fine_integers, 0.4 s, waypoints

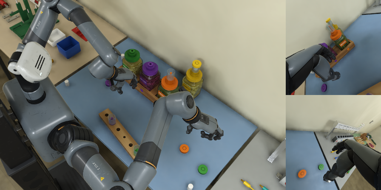R 499 -420 251, -1 -1 -100, 71 -70 0, 85, tips 17 -4 124, 28 97 125, 6 98 124, -13 40 66. L 414 -29 175, 1 -1 -100, -100 0 -1, 46, tips 16 -16 123, 26 -78 125, 6 -78 125, -13 -40 67. Base. Camera -1 -706 1207, 35 47 -81, 81 -58 1
49917,-41979,25063,28955,12130,-268,8527,1681,-422,12361,2820,9742,12519,560,9767,12442,-1311,4019,6641,41447,-2896,17545,-22239,22134,-208,4582,1626,-1590,12348,2639,-7823,12491,560,-7821,12454,-1310,-4011,6653,0,0,0

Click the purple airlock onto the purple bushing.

49905,-42004,25052,28957,12131,-255,8525,1693,-421,12364,2780,9672,12519,560,9785,12442,-1324,3996,6586,29622,-6211,9822,-22254,22162,-139,4612,1634,-1564,12348,2665,-7841,12494,560,-7829,12449,-1324,-4019,6608,-5,0,-3
